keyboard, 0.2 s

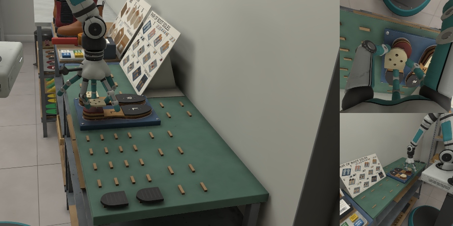R -209 555 1241, 1 100 0, 42 0 91, 55, tips 0 -35 146, 112 -36 129, 19 25 146, -25 32 146, -112 -37 129. Base. Camera 641, 3 42 91, 100 -8 0

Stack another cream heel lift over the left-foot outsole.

> a7 f5 w10 x15
